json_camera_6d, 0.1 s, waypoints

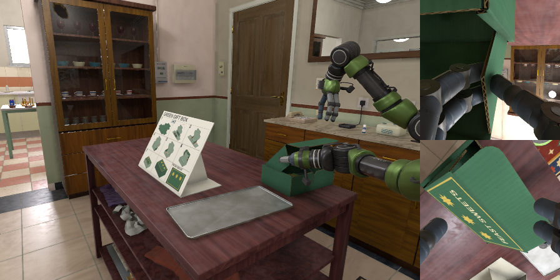R 448 -92 1007, -12 98 15, -5 15 -99, 81, tips 0 -50 145, 12 48 147, -12 49 146. L 285 76 966, -23 10 97, -97 -3 -23, 0, tips 0 7 144, 12 -8 147, -12 -5 146. Base. Camera 431, 1 -97 -24
{"right": {"position": [0.448, -0.092, 1.007], "rotation": [0.991, 0.128, -0.030, -0.049, 0.147, -0.988], "gripper": 0.081, "thumb": [0.000, -0.050, 0.145], "index": [0.012, 0.048, 0.147], "middle": [-0.012, 0.049, 0.146]}, "left": {"position": [0.285, 0.076, 0.966], "rotation": [-0.006, 0.994, -0.107, -0.972, -0.031, -0.232], "gripper": 0.000, "thumb": [0.000, 0.007, 0.144], "index": [0.012, -0.008, 0.147], "middle": [-0.012, -0.005, 0.146]}, "base": [0.000, 0.000, 0.000]}

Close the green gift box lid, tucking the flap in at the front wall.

{"right": {"position": [0.395, -0.061, 0.992], "rotation": [0.969, -0.035, 0.246, 0.246, 0.000, -0.969], "gripper": 0.081, "thumb": [0.000, -0.049, 0.146], "index": [0.012, 0.049, 0.147], "middle": [-0.012, 0.049, 0.146]}, "left": {"position": [0.286, 0.076, 0.966], "rotation": [-0.009, 0.994, -0.109, -0.973, -0.034, -0.230], "gripper": 0.000, "thumb": [0.000, -0.015, 0.132], "index": [0.012, 0.017, 0.132], "middle": [-0.012, 0.015, 0.134]}, "base": [0.000, 0.000, 0.001]}
